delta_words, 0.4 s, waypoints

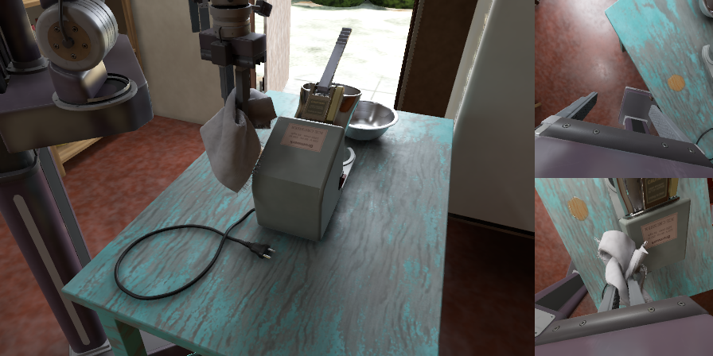R -61 333 694, 1 100 -2, 87 -1 -50, 18. L -200 327 1207, 0 100 0, 38 0 -92, 110. Camera 611, 0 58 81, 100 0 0

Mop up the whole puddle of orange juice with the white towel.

R left 14 down 25 away 97 tipaway 1 close 9 L right 0 tipaway 0
